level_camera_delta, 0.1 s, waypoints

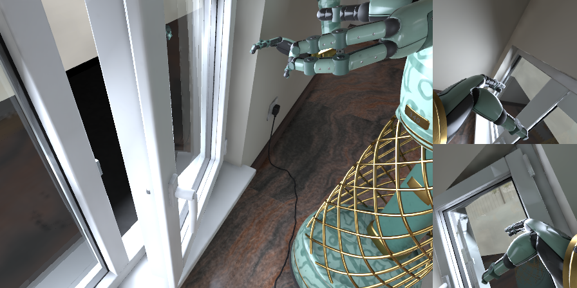R 145 310 645, -63 19 -76, -76 -38 53, 81, tips 13 -10 103, 18 89 104, 3 90 105. L 104 106 289, -85 28 45, 45 -7 89, 81, tips 13 10 103, 18 -89 104, 3 -89 105. Camera 1065, 3 67 74, 100 -4 0

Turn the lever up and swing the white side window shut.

R500504499500500500500 L501504500500500500500
